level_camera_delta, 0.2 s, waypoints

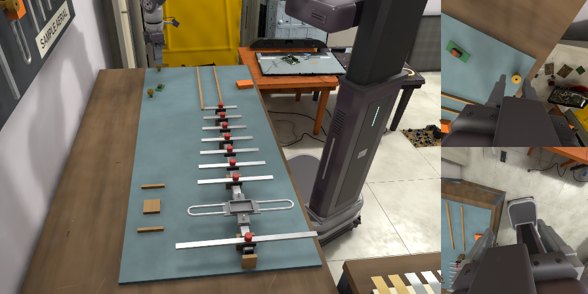R 222 407 1464, 0 100 0, 85 0 53, 94. L -242 604 1310, 0 100 0, -36 0 93, 37. Base. Camera 667, 1 63 78, 100 -2 0

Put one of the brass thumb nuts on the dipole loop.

R500500500500500500500 L500501501500500500500
